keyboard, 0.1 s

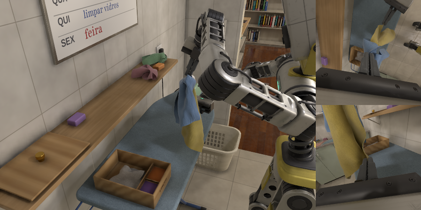R 132 633 1003, -64 15 -75, -76 1 65, 2. L 109 383 902, -31 94 13, 87 34 -36, 2. Base. Camera 1653, -1 50 87, 100 2 0

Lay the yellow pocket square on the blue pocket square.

R> d4 r7 w10 i3 q1 l2 L> z2
